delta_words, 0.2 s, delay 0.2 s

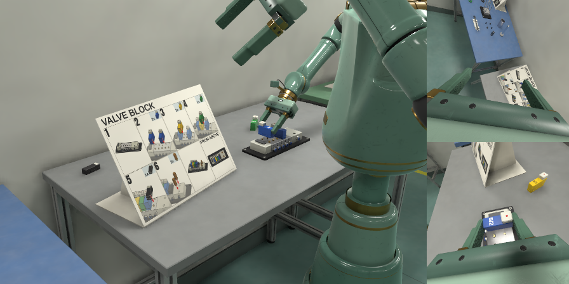R 192 539 1428, -56 64 -52, -69 -2 72, 57. L 32 114 727, -71 69 9, -22 -35 91, 110. Base. Camera 624, 0 38 92, 100 0 0

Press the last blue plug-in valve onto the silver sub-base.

R right 2 down 12 near 6 tipnear 1 close 10 L right 0 B500500500
